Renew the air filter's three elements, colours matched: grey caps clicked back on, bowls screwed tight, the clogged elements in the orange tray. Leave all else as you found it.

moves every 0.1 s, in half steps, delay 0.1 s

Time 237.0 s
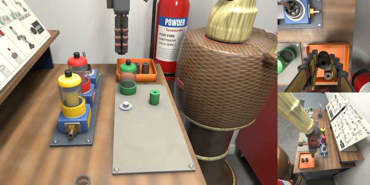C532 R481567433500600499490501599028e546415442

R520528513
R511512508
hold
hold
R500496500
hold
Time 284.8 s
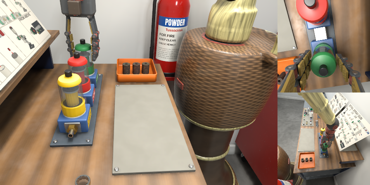C532 R451566410501600500401501484061e525425432

R504496503500386502500
R504496503500386500500
R502496502500386500500
R500496502500394500500
R502498502500432502500
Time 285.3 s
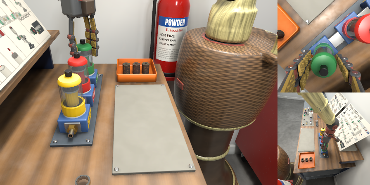C532 R451565410500600500454500411061e525424432

hold
hold
R502496502500500500481
hold
hold
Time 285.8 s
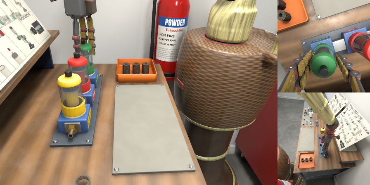C532 R451566410500600500483500402061e526424432

hold
R502496502
hold
hold
hold
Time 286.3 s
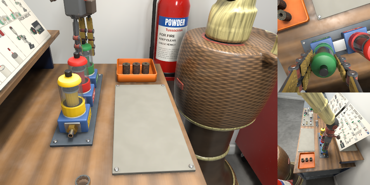C532 R451566410500600500483500402053e525424432

hold
hold
hold
hold
R502496500500546500500
R502496500500590500500
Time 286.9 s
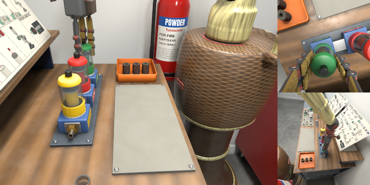C532 R451566410500600500483500402052e525424432

R502496502498610500500
R502496502498612500500
R502496502498612500500
R502496502498612500500
R502496502498612500500
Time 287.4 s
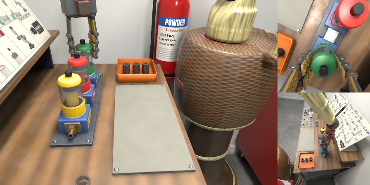C532 R451566410500600500411500454052e525424432

R502496502498612500500
R501496504498610500500
R503496505498610500500
R503496505498612500500
R504496503500612500500
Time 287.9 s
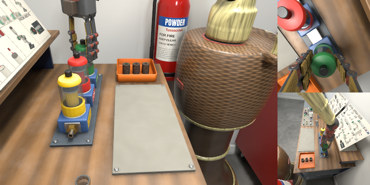C532 R451566410500600500414500550052e525424432

R504496503500612500500
R504496503498612500500
R506496503498610500500
R506496503498610500500
R506496503498612500500
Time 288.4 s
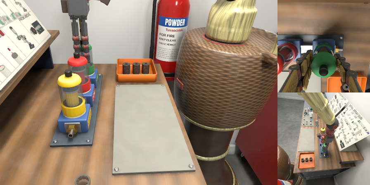C532 R451566411500600501497499600052e526424432

R506496503496612499500
R506496501496610499500
R506496501496608499500
R504496501498594500500
R504496501498576502500
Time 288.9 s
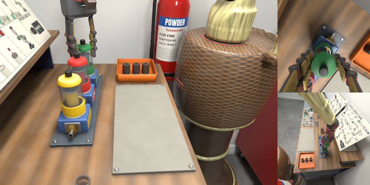C532 R451566411500600501587499549052e525424432

R504496501498562502500
R504496501498552502500
R504496503500532500500
hold
R503496505500504498500
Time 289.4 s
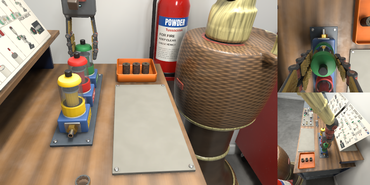C532 R451566410500600500600501510053e526424432

hold
hold
R503496505500504500515
hold
hold
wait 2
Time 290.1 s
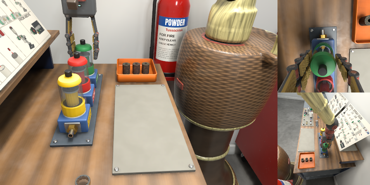C532 R452566411500600500600500508061e526424432

hold
hold
hold
hold
R502482502500484500500
